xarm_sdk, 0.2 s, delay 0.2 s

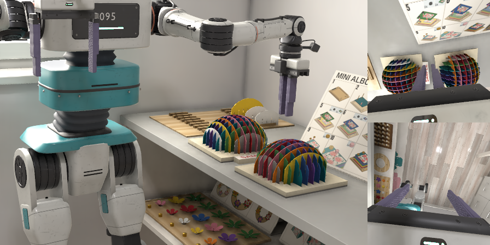R 329 -200 325, 0 0 -100, 0 -100 0, 128. L 334 517 156, 2 0 -100, 100 -7 2, 18. Base. Camera 1662 -773 573, -80 55 -25, 56 83 4
right.set_servo_cartesian([329.0, -200.4, 325.5, -179.8, 0.0, 0.0])
right.set_gripper_position(850)
left.set_servo_cartesian([334.3, 516.5, 155.6, 179.1, -0.1, 86.2])
left.set_gripper_position(118)
base.move(0.0, 0.0, 0.0)

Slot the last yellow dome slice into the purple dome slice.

right.set_servo_cartesian([328.9, -200.4, 325.2, -179.8, 0.0, 0.0])
left.set_servo_cartesian([242.3, 563.6, 154.5, 179.5, -0.1, 86.1])
